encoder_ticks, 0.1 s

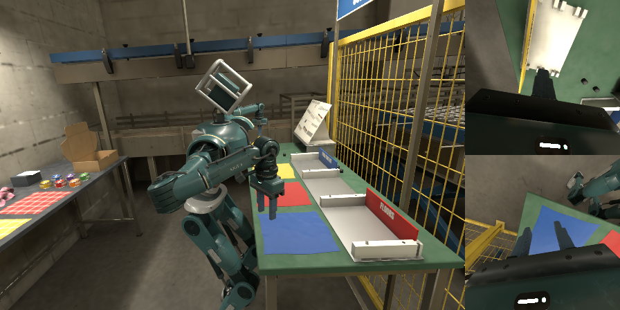R joints 92 91 -73 128 103 -106 -9, 300 -373 156, -1 0 -100, -75 66 1, 46. L joints 75 125 -75 72 98 -95 -142, 62 738 142, 0 -1 -100, 100 0 0, 0. Torso joints 355. Base. Camera 419 -1027 559, -30 90 -30, 95 30 -7
3100,3078,1217,3503,3217,843,1943,46,2896,3474,1192,2869,3162,965,437,0,355,0,0,2048

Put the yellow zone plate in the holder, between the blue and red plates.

3100,3078,1217,3503,3217,843,1943,46,2893,3467,1192,2808,3158,960,378,28,355,0,0,2048
